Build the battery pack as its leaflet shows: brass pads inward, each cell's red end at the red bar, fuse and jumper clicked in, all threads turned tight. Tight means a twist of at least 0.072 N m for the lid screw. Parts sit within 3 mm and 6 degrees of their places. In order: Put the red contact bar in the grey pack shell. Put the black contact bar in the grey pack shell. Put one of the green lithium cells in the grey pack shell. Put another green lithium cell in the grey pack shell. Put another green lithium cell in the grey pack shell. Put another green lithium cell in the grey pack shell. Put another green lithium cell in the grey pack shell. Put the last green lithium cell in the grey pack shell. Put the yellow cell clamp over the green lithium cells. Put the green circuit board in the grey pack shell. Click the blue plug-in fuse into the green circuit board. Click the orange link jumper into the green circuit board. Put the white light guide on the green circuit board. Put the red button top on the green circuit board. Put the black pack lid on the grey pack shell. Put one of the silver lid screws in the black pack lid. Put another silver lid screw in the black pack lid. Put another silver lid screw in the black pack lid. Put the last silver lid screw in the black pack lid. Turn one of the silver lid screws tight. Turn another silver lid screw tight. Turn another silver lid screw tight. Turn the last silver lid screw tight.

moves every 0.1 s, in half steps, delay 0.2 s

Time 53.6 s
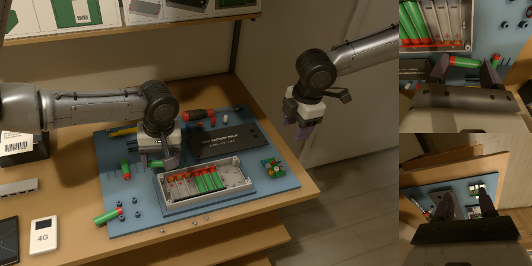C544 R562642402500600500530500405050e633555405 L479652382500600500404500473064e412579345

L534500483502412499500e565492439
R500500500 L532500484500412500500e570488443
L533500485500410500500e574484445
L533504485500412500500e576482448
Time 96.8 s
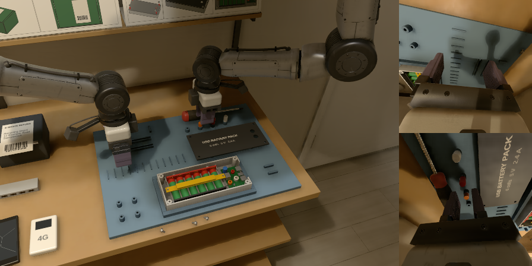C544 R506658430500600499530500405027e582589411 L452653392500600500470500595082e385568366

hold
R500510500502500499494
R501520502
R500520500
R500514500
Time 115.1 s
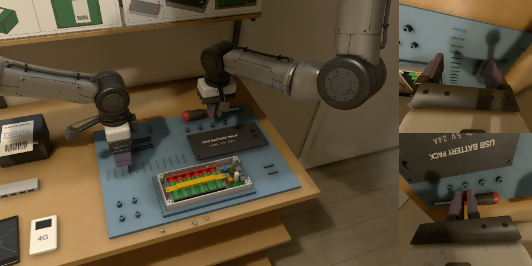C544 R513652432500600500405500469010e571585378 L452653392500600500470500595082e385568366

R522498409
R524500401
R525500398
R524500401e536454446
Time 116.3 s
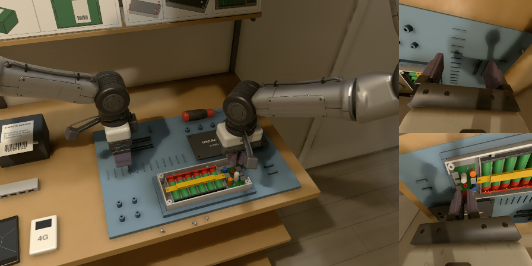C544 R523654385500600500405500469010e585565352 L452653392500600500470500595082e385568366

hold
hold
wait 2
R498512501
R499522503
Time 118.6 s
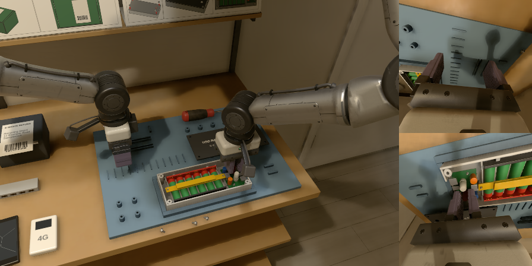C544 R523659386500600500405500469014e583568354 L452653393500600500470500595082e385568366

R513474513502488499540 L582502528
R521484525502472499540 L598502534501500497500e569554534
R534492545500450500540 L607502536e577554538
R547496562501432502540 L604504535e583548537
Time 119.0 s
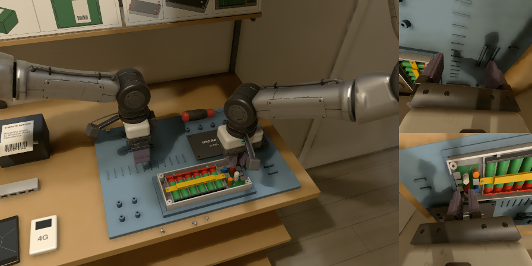C544 R525654388500600500409501459017e588567355 L468654398501600500470500595082e396578371

R556500576501418502540 L592506531501500497500
R561502580500410500540 L573512524
R560500582501408502538 L540520514
R561500580499410503500 L515522505
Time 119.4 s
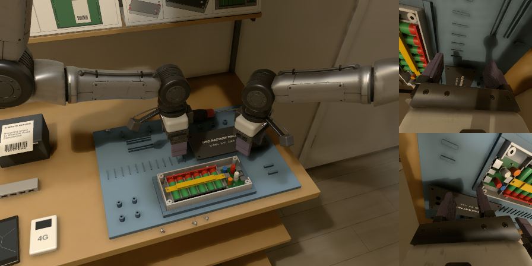C544 R537654403499600501448501415053e606572378 L488656404502600501470500595082e413586378

R557500573498416501500 L500514500
R550502566500426500500
R538508552500440500500
R529516538498456501500
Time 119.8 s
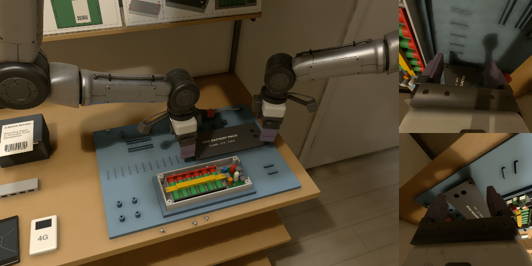C544 R551654421498600500515501401082e621568404 L490659405502600501470500595082e415587378

R516524521498476501500
R506524506500492500500
R499516498
hold
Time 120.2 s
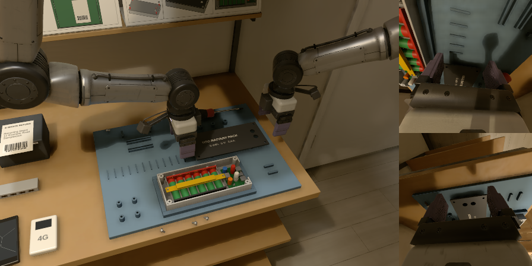C544 R554658425498600499530500405082e622568412 L490659405503600501470500595082e415587378

hold
hold
hold
R499514498 L504516500
R497528499 L507530500
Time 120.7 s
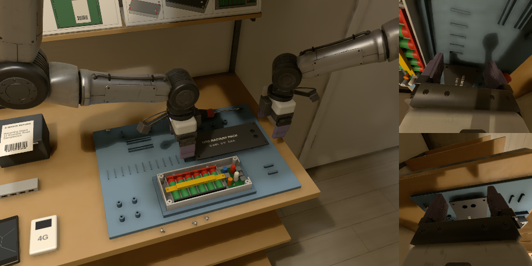C544 R554659425498600499530500405082e622568412 L490659405503600501470500595082e415587378

R493526497 L508526502
R492516498 L508516502
R492508498 L509508503
R492502498 L509502503
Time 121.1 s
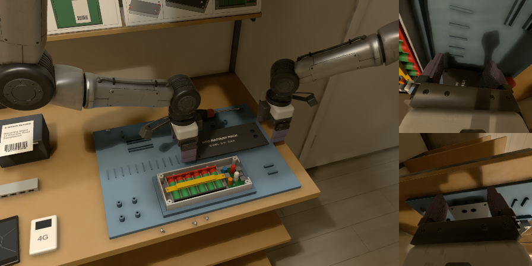C544 R553664424498600499530500405082e619570411 L492664405502600501470500595082e419588379

R491500497 L507500503
hold
hold
hold
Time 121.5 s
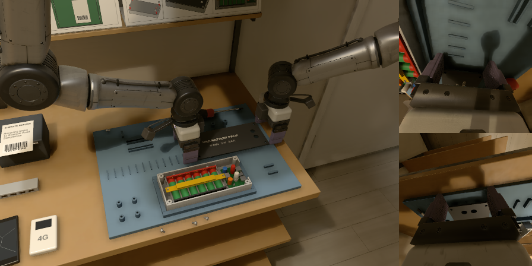C544 R553664424499600500530500405082e618571411 L492664405502600500470500595082e420588379

hold
R491482497 L506482501
R490466495 L504466500
R489460486 L503460491
R484464475 L499462479
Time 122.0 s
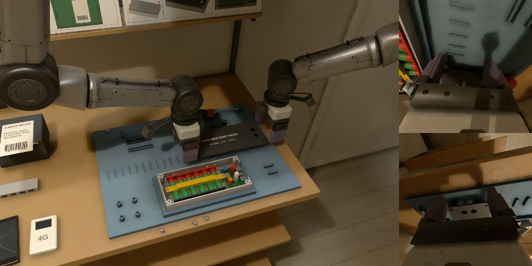C544 R552660424499600500530500405082e620570411 L492660405501600500470500595082e418588379

R478472462 L493470467
R472480454 L487478458
R469488449 L484486453
R469494444 L484494449e474488471
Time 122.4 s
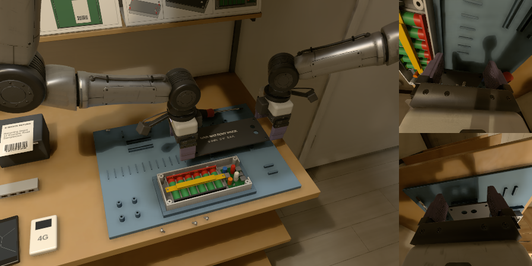C544 R549655418499600500530500405082e621569407 L489655398501600500470500595082e413586374

R468496442 L484498449e475486473
R469498444 L484496449e478486469
R469498441 L484496449e478486466
R469498441 L482498447501498497500e479484468
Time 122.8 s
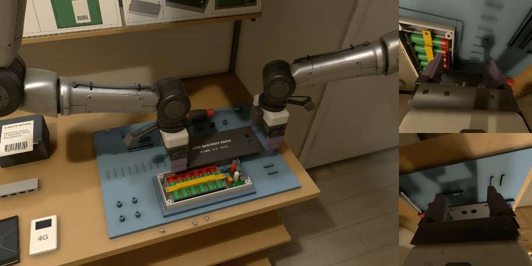C544 R543654405499600500530500405082e617571400 L483654385501600500470500595082e407583367

R469498444 L484498449
R469498444 L484498449
R469498444 L484498449
R470498446 L486498452
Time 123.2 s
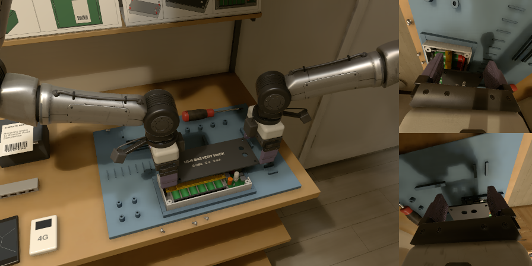C544 R539654395499600500531500405082e613573392 L478654375501600500469500595082e402579360

R476498459 L491498463
R482498471 L496496479
R489498486 L502496492
L506498498
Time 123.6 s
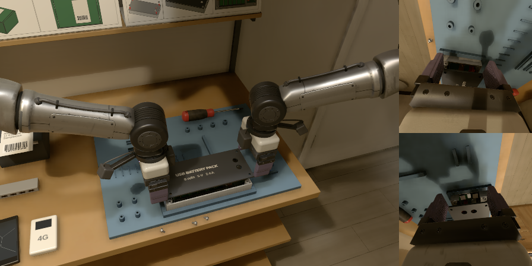C544 R535654386499600500531500405082e609573387 L474654367501600500469500595082e399576355

hold
R493496497
hold
hold
hold
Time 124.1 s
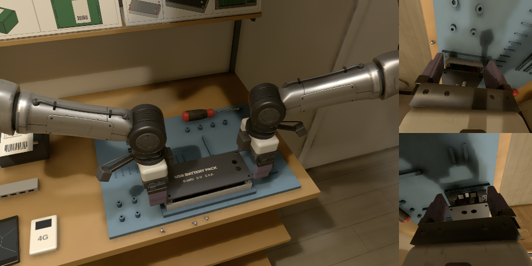C544 R534654386499600500531500405082e609573386 L474654366501600500469500595082e399576355

R493508497 L508508505
R492518498 L506518506
R492518498 L506516506
R492512498 L508512505
R493508497 L508510505
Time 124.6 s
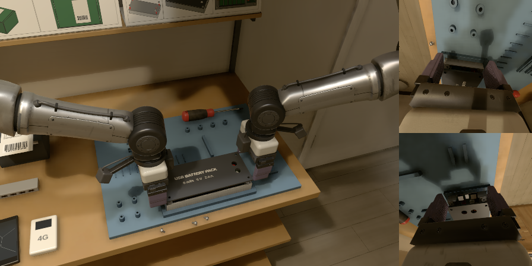C544 R534657386499600500531500405082e608574387 L474657366501600500469500595082e400577355

R493508497 L508508505
hold
R492500498
hold
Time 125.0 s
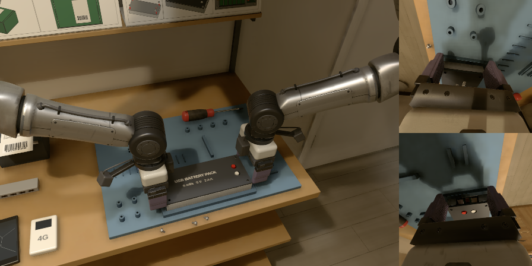C544 R534659386499600500530500405082e607575387 L474659366501600500470500595082e401577355

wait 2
R498500501 L500498500
R504500502 L494498499
L494500499
L497500499
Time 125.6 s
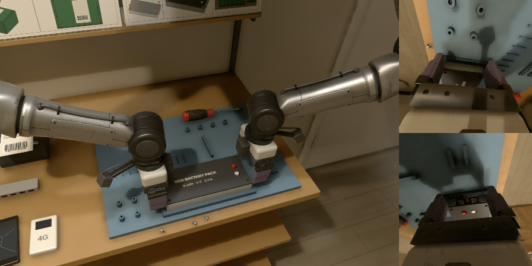C544 R535659386498600499530500405082e608574387 L473659366502600501469500595082e400577355

hold
hold
hold
R503482501 L500482500
R501466497500502500460 L497466502500500500460
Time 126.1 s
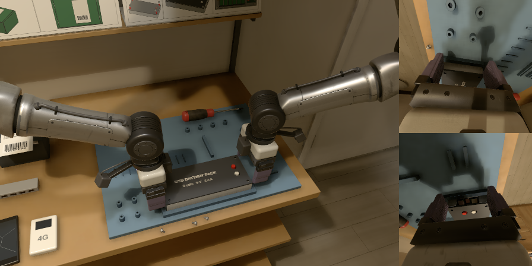C544 R535659386498600499530500405082e608574387 L473659366502600501469500595082e400576355

R492472488500508500460 L485472517500500500460
R482484476500518500460 L472484537500498500460e474490522
R466492458500534500500 L454492561501494502500e465486534
R455496441502546499460 L438498578499494503460
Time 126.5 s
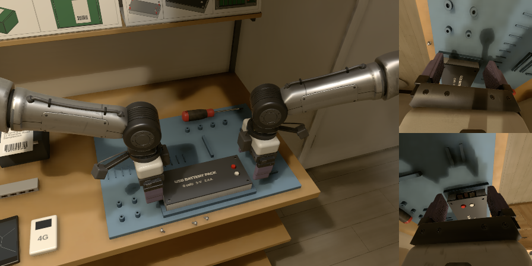C544 R532653383498600500520500402069e608573383 L469653372502600501468500595069e395574357

R446498428501554497465 L431500585498494501465
R444500424499558498500 L431500588500492500500
R443500423500560500500e432482418 L433500588500492500500
R446500423499560498500e431480426 L434500586499494503500
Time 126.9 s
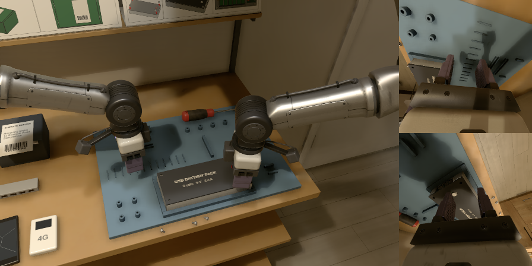C544 R520653367499600500478500403033e596570365 L454653391501600500462500593033e387569365

R448502431499554498500 L432500587499494503500
R455508441499546498500 L433500588500492500500
R472526464500530500500 L433500588500492500500
R490544485500514500500 L436502582501494502500
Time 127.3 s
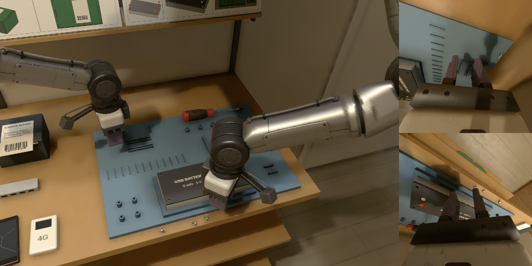C544 R510654354500600500445500416030e581566351 L442653408501600500458500591030e380565374

R501540497 L454518565501496502500
R499524498 L469536541500496500500
R502512499 L486538519
L494528506
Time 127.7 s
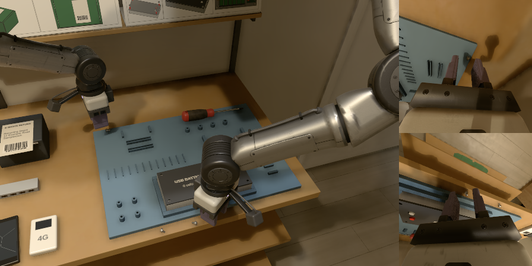C544 R509662352500600500440500420030e575568352 L431657422500600500455500589030e379564380

L500514500
hold
hold
hold
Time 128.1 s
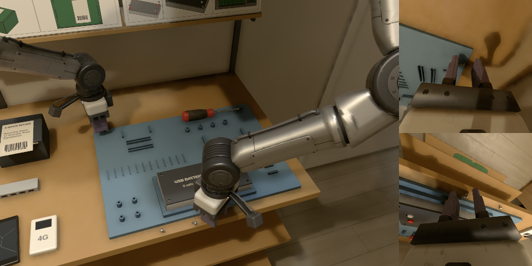C544 R509662352500600500440500420030e575568352 L430661423500600500454500589030e381565381

hold
L503516498500502500485
L505530497
L503530498
L500520500500502500500
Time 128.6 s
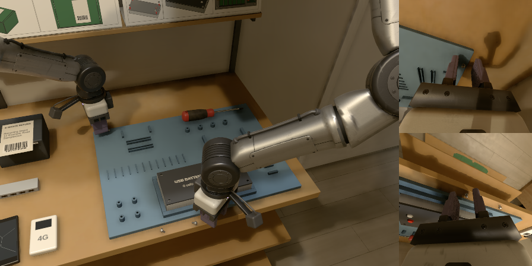C544 R509662352500600500440500420030e575568352 L431665423500600500455500589029e382567382

L498510501e502502511
L500502500
hold
L501500497500500500485
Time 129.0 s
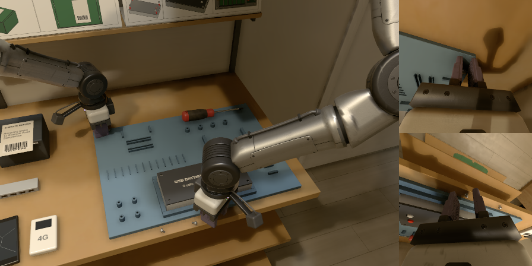C544 R509662352500600500440500420030e575568352 L431667423500600500456500590015e383568383

L500500500
hold
hold
hold
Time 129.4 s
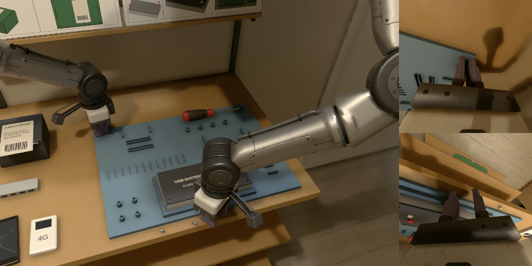C544 R509662352500600500440500420030e575568352 L431667423500600500456500590008e383568383

hold
L500480500
L502458499498498501500
L503430493498492504500
L510414486495480508500
L522432471488458518500
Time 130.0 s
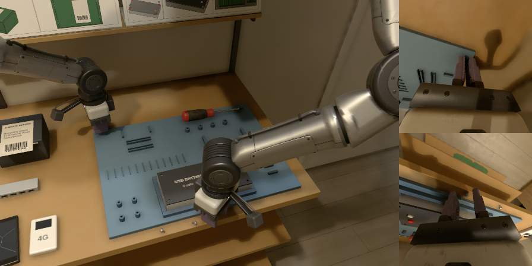C544 R509662352500600500440500420030e575568352 L431661422499600499455500589008e380564381

L536462456479436526500
L550484444470424527500
L552498440465418523500
L554504439460416519500e556544490
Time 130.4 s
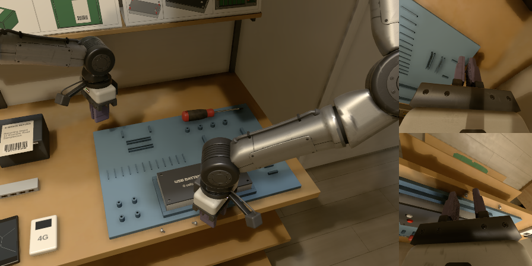C544 R509662352500600500440500420030e575568352 L437648415488598486425500567008e384569378

L558502439458416513500
L559500440457416507500
L559500440457418499500
L561500444459418491500
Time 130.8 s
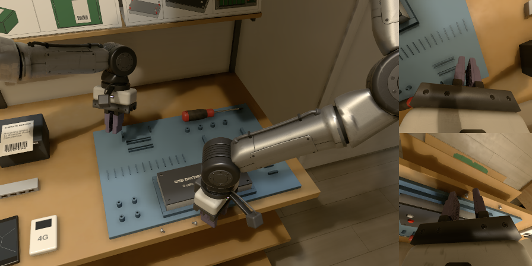C544 R509662352500600500440500420030e575568352 L451648400500585447400500500008e395577373

L565500446461416484500
L566500450464416478500
L565498453468418473500
L562498455473420470500
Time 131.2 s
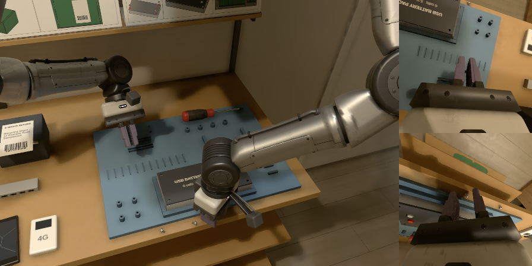C544 R509662352500600500440500420030e575568352 L463648389540567437415500447008e401578359

L558498460478424469500
L547500470486434471500
L535504477492448477500
L522512486497468485500
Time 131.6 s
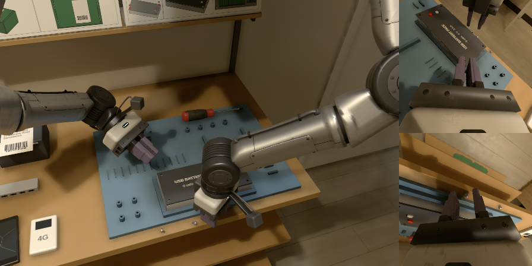C544 R509662352500600500440500420030e575568352 L476647380583541462459499409008e408575340

L510520493500486493500
L503514501
hold
hold
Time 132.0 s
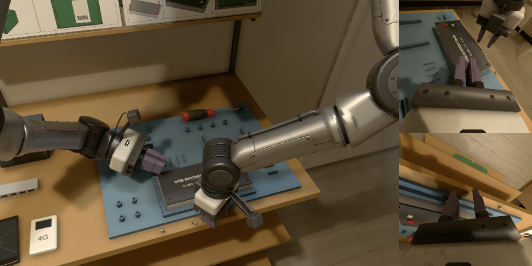C544 R509662352500600500440500420030e575568352 L480650377593532480479500402008e413576336

hold
hold
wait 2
L501506497
L501512497
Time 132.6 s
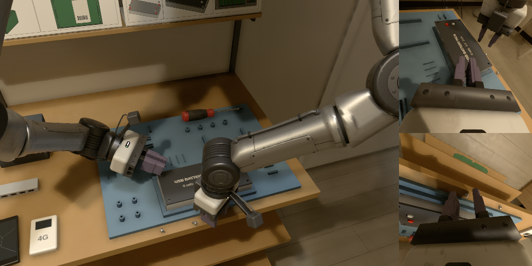C544 R509662352500600500440500420030e575568352 L480650377593532480479500402008e413576336

L502512499
L502510499
L502508499
L500506500
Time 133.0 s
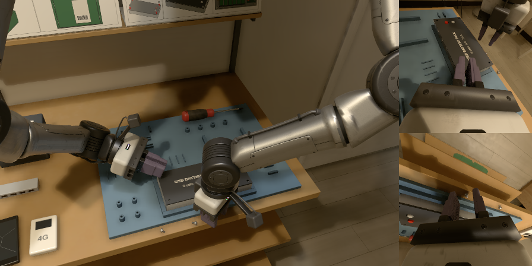C544 R509662352500600500440500420030e575568352 L480653377593532480479500402008e414577337

hold
hold
hold
hold
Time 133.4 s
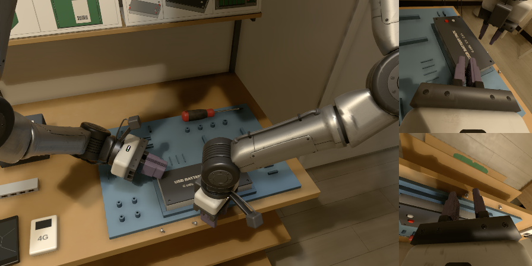C544 R509662352500600500440500420030e575568352 L480653377593532480479500402008e414577338

hold
L500500500
hold
hold
hold
L500500500500500500510
L500500500500500500508
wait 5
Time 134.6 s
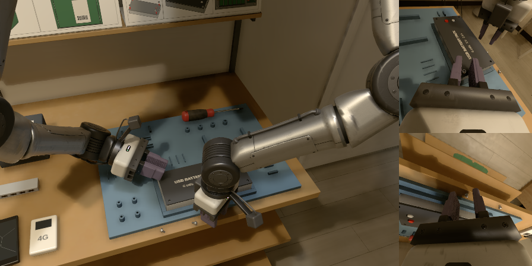C544 R509662352500600500440500420030e575568352 L480653377593532480479500402016e414577338

hold
R500500500500500500485
hold
hold
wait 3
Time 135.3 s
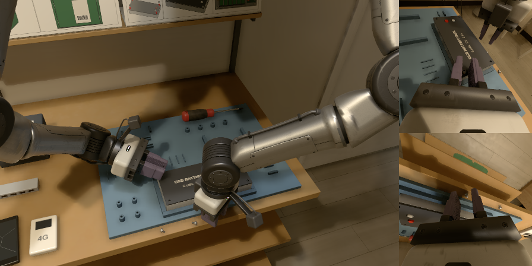C544 R509662352500600500440500420015e575568352 L480653377593532480479500402016e414577338

R500504500500498500500
R502516499500494500500
R503524501500494500500
R501520502500496500500
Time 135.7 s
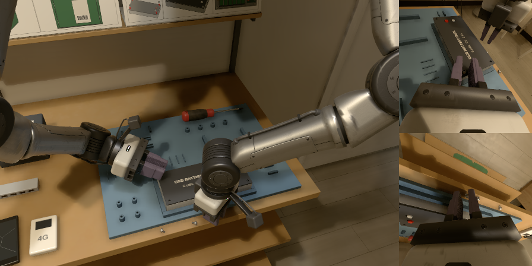C544 R509665352500600500443500418015e575569353 L480653377593532480479500402016e414577338

R500516500
R500514500
R500514500
R500512500
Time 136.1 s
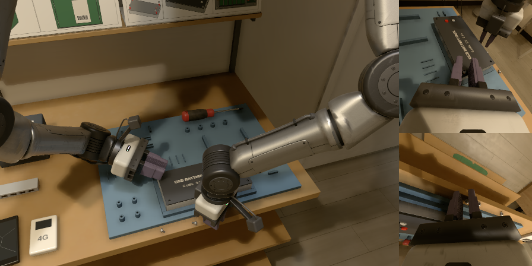C544 R509668352500600500443500418015e573571355 L480653377593532480479500402016e414577338

R498510501
hold
hold
hold
